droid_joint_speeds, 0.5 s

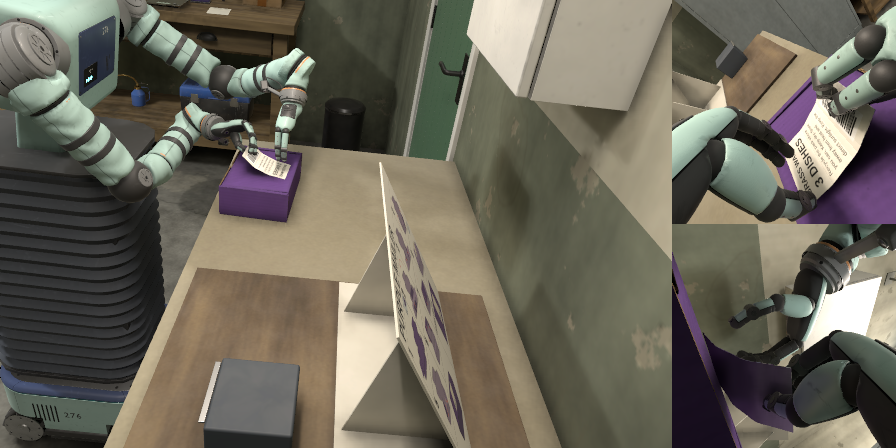R joints 40 -5 -64 87 -15 -148 109, 443 1 112, 55 -69 -47, 63 -2 77, 0, tips 14 35 104, 18 42 105, 3 43 104. L joints 58 20 -26 84 104 -109 -7, 514 17 112, 0 -1 -100, 1 100 -1, 35, tips 13 -15 105, 17 -63 105, 4 -64 106. Torso joints 229. Base. Camera 632 -1162 657, 2 85 -53, 99 4 10

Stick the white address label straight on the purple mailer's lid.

[0.00, 0.01, -0.03, -0.03, 0.02, -0.02, 0.07, 1.00, 0.000, 0.000, 0.000, 0.000, 0.000, 0.000, 0.000, 0.000, 0.000, 0.06, -0.08, -0.05, -0.10, -0.04, 0.01, -0.02, 0.56, 0.000, 0.000, 0.000, 0.000, 0.000, 0.000, 0.000, 0.000, 0.000, 0.000, 0.000, 0.000, 0.000]
